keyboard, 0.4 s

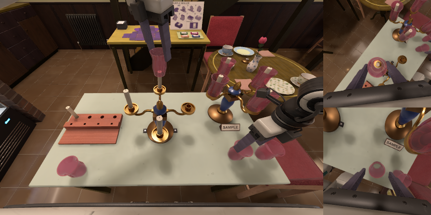R 328 426 174, 0 100 0, 96 0 26, 88. L -7 194 417, 18 97 19, 71 0 -70, 68. Base. Head 0 50. Camera 552, 0 77 64, 100 0 0

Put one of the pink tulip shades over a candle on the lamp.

L> f58 x4
